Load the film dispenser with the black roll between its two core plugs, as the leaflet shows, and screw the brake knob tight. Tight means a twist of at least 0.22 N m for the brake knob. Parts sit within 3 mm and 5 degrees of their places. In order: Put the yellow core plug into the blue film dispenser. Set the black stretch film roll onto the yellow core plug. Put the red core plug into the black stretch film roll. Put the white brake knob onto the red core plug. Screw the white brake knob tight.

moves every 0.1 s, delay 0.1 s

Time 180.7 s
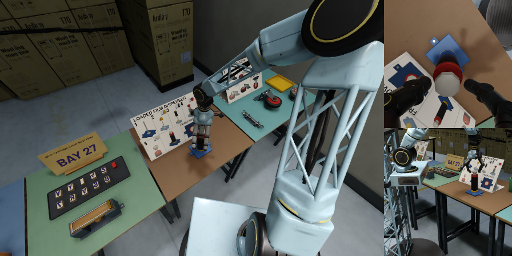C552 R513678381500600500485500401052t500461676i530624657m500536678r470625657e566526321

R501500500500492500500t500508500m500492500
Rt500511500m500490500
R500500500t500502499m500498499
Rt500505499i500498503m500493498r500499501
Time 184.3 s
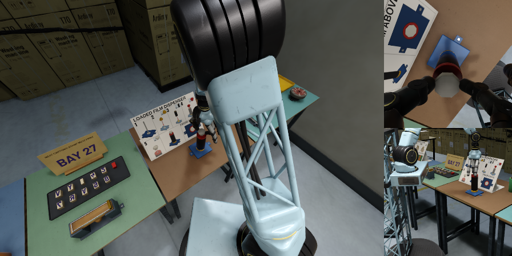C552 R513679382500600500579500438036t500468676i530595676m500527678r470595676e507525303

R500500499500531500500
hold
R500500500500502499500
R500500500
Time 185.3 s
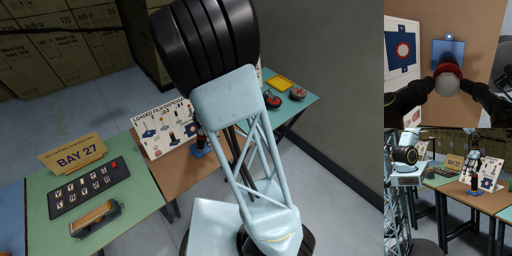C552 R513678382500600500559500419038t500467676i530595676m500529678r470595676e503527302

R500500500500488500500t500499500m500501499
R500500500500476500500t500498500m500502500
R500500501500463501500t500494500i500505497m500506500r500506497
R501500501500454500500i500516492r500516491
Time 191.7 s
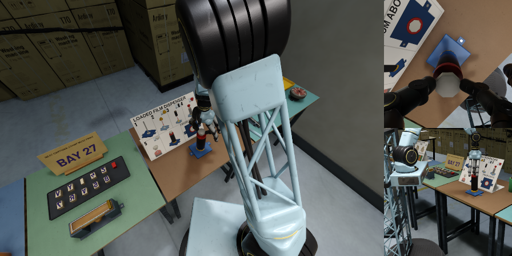C552 R513679382499600500589501455035t500469676i530595676m500528678r470594676e509525304

R501500499500519500500
R501499499500515500500
R501499499499513500500
R501500499500509500500
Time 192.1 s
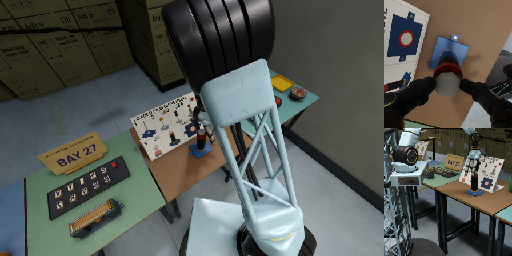C552 R513679382500600500575500434035t500469676i530595676m500528678r470594676e506526303

hold
hold
R500500500500500500500
hold
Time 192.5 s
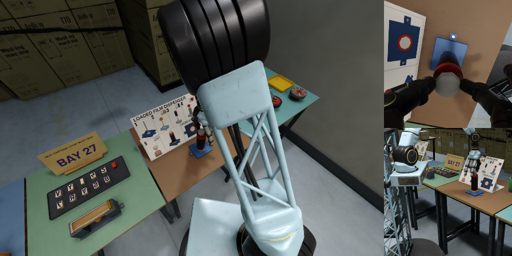C552 R513679382500600500571500430035t500469676i530595676m500528677r470594676e506526303

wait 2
Rt500521493m500470489
Rt500510497m500485496
R501499499t500499500m500499500
R501499499499501500500m500501500
hold
R501494500500500500500t500500499m500501500
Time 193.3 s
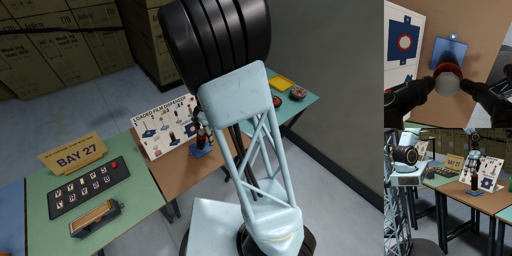C552 R513679382500600500572500430039t500467676i530595676m500530678r470594676e506526303

R501485500t500499500m500501500
R500469499t500495500i500504498m500505500r500504498
R500457500500501500500t500492500i500516492m500509500r500515492
R500451500t500489500i500517491m500511500r500517491
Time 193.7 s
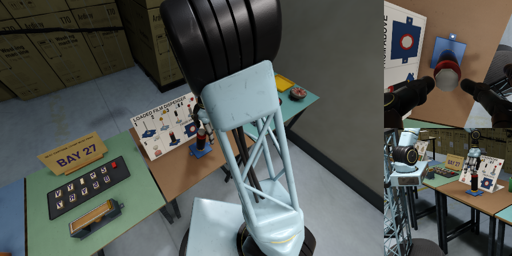C552 R513670382500600500572500430044t500465676i530597675m500532678r470596675e509521296

R500452500t500488500i500516490m500512500r500516490
R500463500499501499500t500488500i500513490m500512500r500515490
R500477500t500490500i500513490m500510500r500512491
R500490501m500506500r500510493
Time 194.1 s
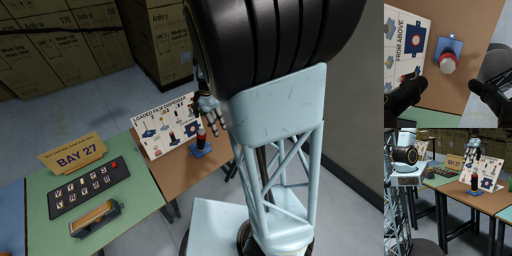C552 R513653382500600500571500429071t500452676i530617663m500546678r470617663e514516288

R500497501500500500500i500505496
Rr500503497
R500500499
Ri500501499
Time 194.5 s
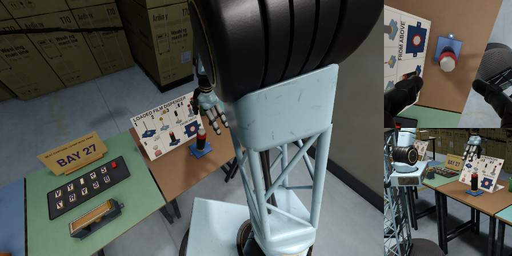C552 R513651382500600500571500429079t500448676i530624658m500550678r470624658e515516288

Ri500501499
hold
hold
hold
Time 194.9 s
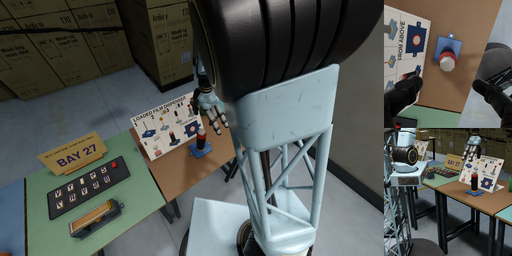C552 R513651382500600500571500429079t500448676i530623658m500550678r470624657e515516288

Ri500502498
hold
hold
hold
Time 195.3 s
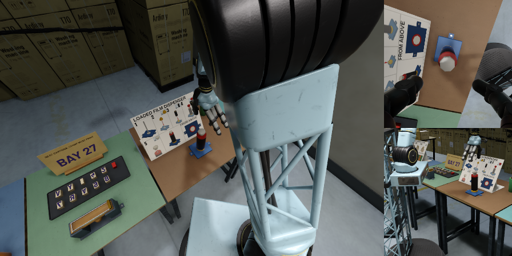C552 R513651382500600500571500429079t500448676i530623659m500550678r470624657e515516288

done
